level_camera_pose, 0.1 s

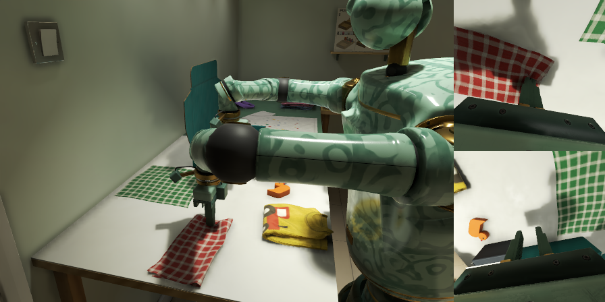R 6 376 911, 0 100 1, -97 0 25, 26. L -45 472 695, 1 100 1, 26 -2 96, 0. Base. Camera 1266, 0 37 93, 100 0 0
R501594478500600501403500525026 L489618424501600501526498596000 B500500500

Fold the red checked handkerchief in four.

L489619423501600501526499596004
